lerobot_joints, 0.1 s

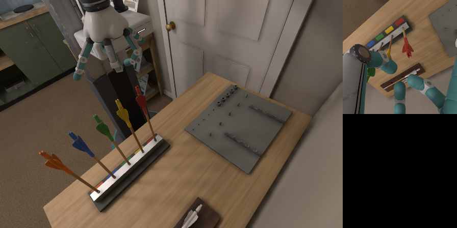R joints 23 3 113 1 62 -22, 471 -168 447, 2 0 -100, 100 -1 2, 23, tips 0 -20 132, 112 -37 129, 11 16 132, -12 16 132, -113 -37 129. Torso joints 829. Base. Camera 889 -357 718, -50 41 -76, 72 68 -11
{"j1.pos": 22.7, "j2.pos": 3.3, "j3.pos": 113.4, "j4.pos": 0.6, "j5.pos": 62.0, "j6.pos": -22.2, "grip.pos": 15, "thumb_x.pos": 0.0, "thumb_y.pos": -19.9, "thumb_z.pos": 132.5, "index_x.pos": 112.3, "index_y.pos": -36.7, "index_z.pos": 129.4, "middle_x.pos": 11.2, "middle_y.pos": 15.7, "middle_z.pos": 132.2, "ring_x.pos": -11.6, "ring_y.pos": 15.8, "ring_z.pos": 132.1, "little_x.pos": -112.6, "little_y.pos": -36.6, "little_z.pos": 129.2, "t1.pos": 829.0, "forward.pos": 0.0, "left.pos": 0.0, "turn_left.pos": 0.0}

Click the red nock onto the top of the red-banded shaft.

{"j1.pos": 26.8, "j2.pos": -1.6, "j3.pos": 115.2, "j4.pos": 0.6, "j5.pos": 65.4, "j6.pos": -26.2, "grip.pos": 26, "thumb_x.pos": 0.0, "thumb_y.pos": -30.9, "thumb_z.pos": 132.5, "index_x.pos": 112.5, "index_y.pos": -36.8, "index_z.pos": 129.2, "middle_x.pos": 18.2, "middle_y.pos": 24.7, "middle_z.pos": 132.2, "ring_x.pos": -17.6, "ring_y.pos": 24.8, "ring_z.pos": 132.1, "little_x.pos": -112.5, "little_y.pos": -36.6, "little_z.pos": 129.3, "t1.pos": 829.0, "forward.pos": 0.0, "left.pos": 0.1, "turn_left.pos": 0.0}
